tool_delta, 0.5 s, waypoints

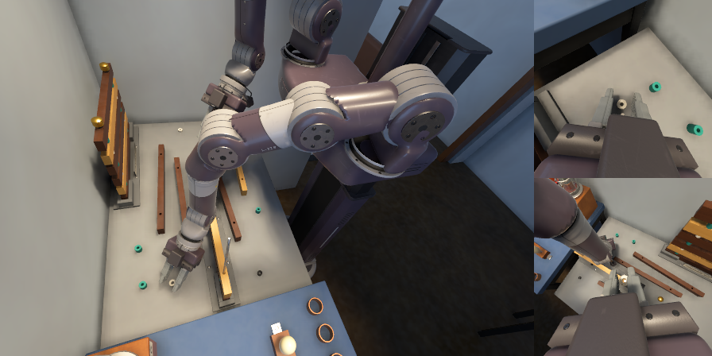R -71 445 476, -35 75 -56, -85 0 53, 18. L -130 756 207, -29 75 -59, -89 1 46, 35. Base. Camera 1522, 15 76 63, 98 -19 0

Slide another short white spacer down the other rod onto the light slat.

R501500500500500500494 L500501500500500500500 B500500500
